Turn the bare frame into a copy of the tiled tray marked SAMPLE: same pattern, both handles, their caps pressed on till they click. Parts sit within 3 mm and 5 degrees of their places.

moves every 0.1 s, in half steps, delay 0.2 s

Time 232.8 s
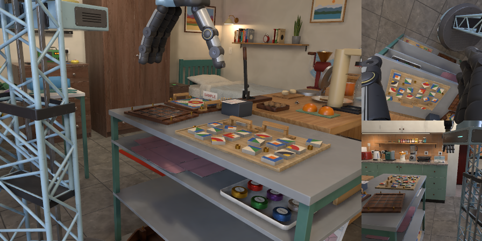C516 R502512427499600500414499551152t500408676i530590678m500590678r470590678e467350487

hold
Ri500503499r500503499
Ri500513494r500513494
Ri500520490r500520490
Ri500528482r500528482
Ri500522485r500522485
Ri500515489r500515489
Ri500508494r500508494
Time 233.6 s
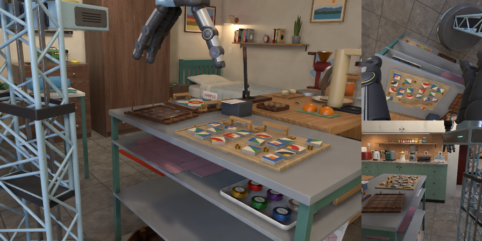C516 R502512427499600500414499551152t500407676i530617663m500590678r470617663e467350487

hold
hold
R500504500
R500512500e500512500
R500524500e499526502
R499536502e499538502
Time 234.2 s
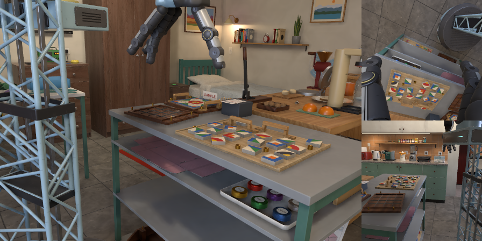C516 R502513427499600500414499551152t500407676i530625657m500590678r470625657e467351487

R499544502e501544498
R500554500e506548494
R500550500e505546496
R500542500e501542498
R500538500e500540500
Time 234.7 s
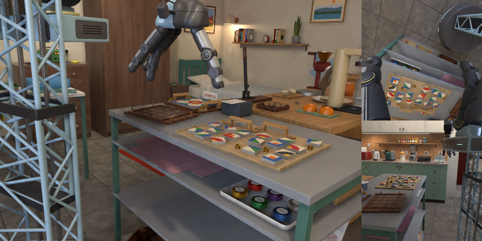C516 R502526427499600500414499551152t500407676i530625657m500590678r470625657e468363486

R500538500e499540502
R500540500e499540502
R500540500e499540502
R497540501e500540500
R500538500e500540500
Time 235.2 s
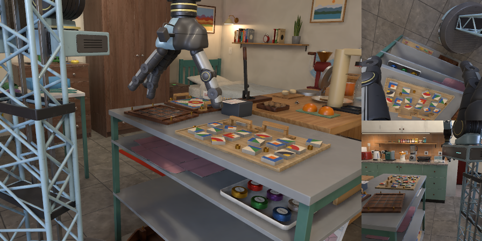C516 R502537427499600500414499551152t500407676i530625657m500590678r470625657e468374487

R500540500e500540500
R500540500e500540500
R499540502e500540500
R500538500e497538501
R500534500e496538503
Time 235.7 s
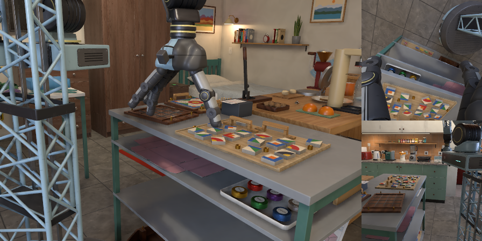C516 R502548427499600500414499551152t500407676i530625657m500590678r470625657e468385487

R500524500e492532507
R500512500e495518504
hold
hold
hold
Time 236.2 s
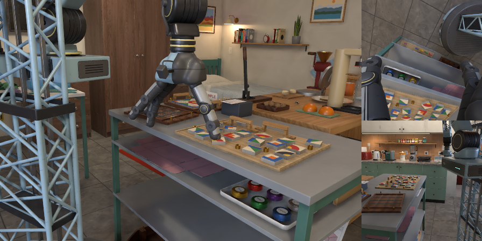C516 R502553427499600500414500551152t500407676i530625657m500590678r470625657e467391487

hold
R499502502
R505504507500494500500t500504500m500497500
R513504518500488500500t500507500m500493500
R524506531500480500500t500510500m500490500
R534508543500470500500t500510499m500489499
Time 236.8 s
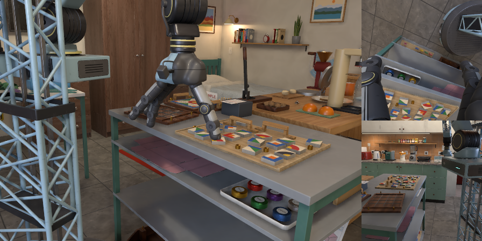C516 R503554428499600500412499548152t500410676i530625657m500588678r470625657e467391488

R540510551500464500500t500510499m500490499
R545512556500462500500t500508500m500490500
R547512557500460500500t500507500m500490500
R547512557500460500500t500506500m500489500e509506512
R546514559501460498500t500507500m500488500
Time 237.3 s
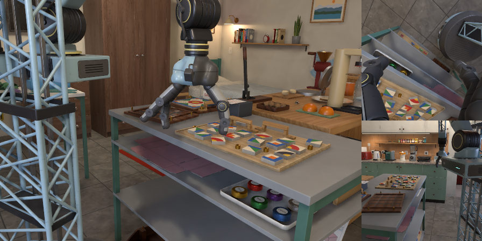C516 R513556441499600500402499520125t500424676i530625657m500572678r470625657e471392493

R544514558501460498500t500507500m500488500
R547514557500460500500t500508499m500488500
R548514558500460500500t500508500m500488500
R547514557501460498500t500509500m500488500
R545514556501460498500t500509500m500488500
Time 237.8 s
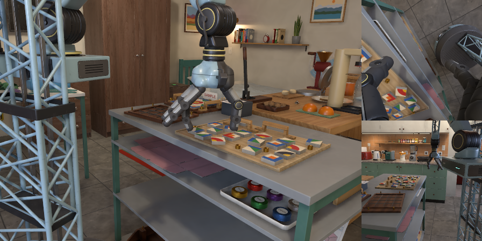C516 R526560456499600500402499481098t500433676i530625657m500554678r470625657e475395497

R544514558501462498500t500510500m500490500e518512509
R547514557498462499500t500510500m500495500e519514508
R547516557498460499500t500509500m500496500e521516511
R546516559501460498500t500509500m500498500
R546516559501460498500t500510500
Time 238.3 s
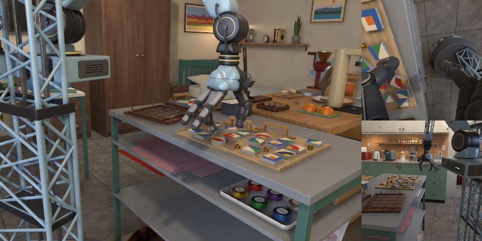C516 R538564472499600499416499446072t500446676i530625657m500541678r470625657e480399500

R545514556500460500500t500501500m500497500
R546516559500460500500t500507499i500497503m500487498r500497503
R547516557501462498500t500502500i500499500m500501500r500499500
R545516556501462498500t500505500i500500499m500503500r500500499
R547514557501460498500i500502498r500502498
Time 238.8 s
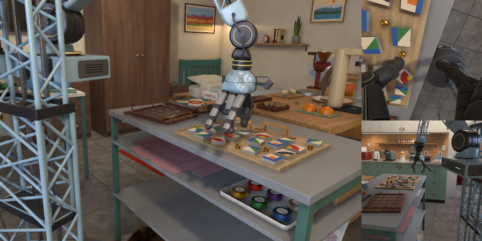C516 R551569487499600499442499419056t500454676i530624658m500533677r470624658e487405505

R546514559500460500500t500503500e524526506
R547514557500460500500i500501500r500501500
R547514557501460498500
R544516558501460498500
R546514559501460498500
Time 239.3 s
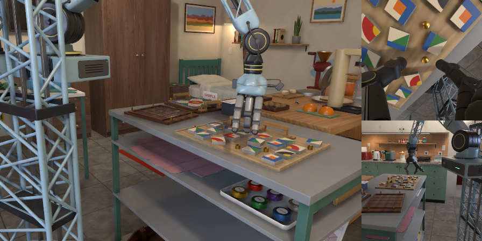C516 R564573503500600500476499403057t500458676i530626656m500539678r470626656e494412508

R547514557500462500500
R545514556500462500500
R545514556501460498500e524534506
R542512552501462498500e521532502
R539510546501468498500e520530506
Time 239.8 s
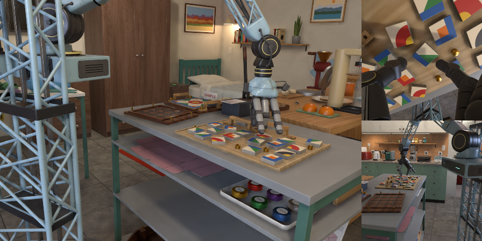C516 R577577518499600500514500401057t500458676i530625657m500539678r470625657e501421512

R528508536500478500500e516524509
R517506523500486500500
R506504510501492498500
R502500501501498498500
R500498500
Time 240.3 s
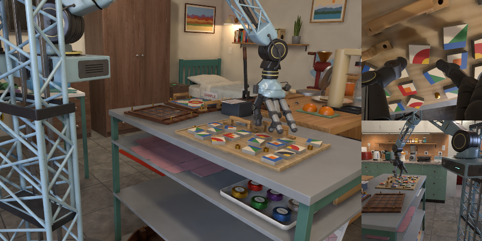C516 R584579528499600500537500407057t500458676i530625657m500539678r470625657e505427513

hold
R500502500
R496510503
R494520506500502500500
R496530507
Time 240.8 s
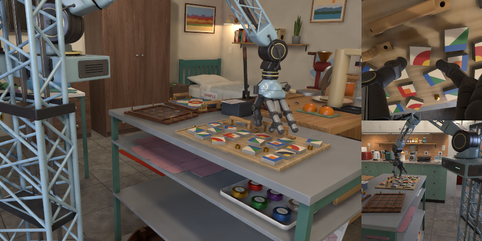C516 R584580528500600500537500407057t500458676i530625657m500539678r470625657e505427513

R499534502
R498532499
R500524500t500502500m500499500
R499516502t500505500m500495500
R499508502t500505500
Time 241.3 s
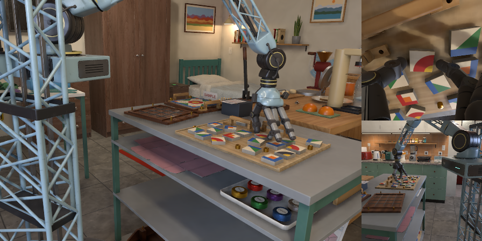C516 R584588529500600500536500407057t500459676i530625657m500539678r470625657e508432515

Rt500505500
R500504500t500505500m500496500
Rt500505500m500496501
Rt500505500
R498502499t500502499m500497499
